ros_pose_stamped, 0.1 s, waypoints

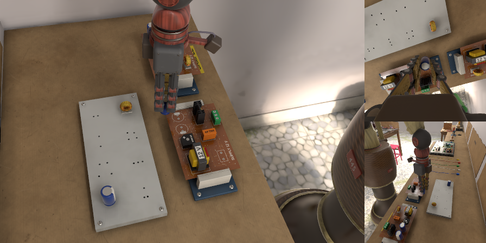R 611 -132 100, 1 -1 -100, -6 -100 1, 23. Camera 638 355 676, -8 -59 -80, -100 5 7
pose: {position: {x: 0.6106, y: -0.1319, z: 0.1004}, orientation: {x: 0.999, y: -0.032, z: 0.006, w: 0.004}}
gripper: {position: 0.0234}

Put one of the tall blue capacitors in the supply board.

pose: {position: {x: 0.5847, y: -0.1279, z: 0.0984}, orientation: {x: 0.997, y: 0.079, z: 0.003, w: 0.003}}
gripper: {position: 0.0165}
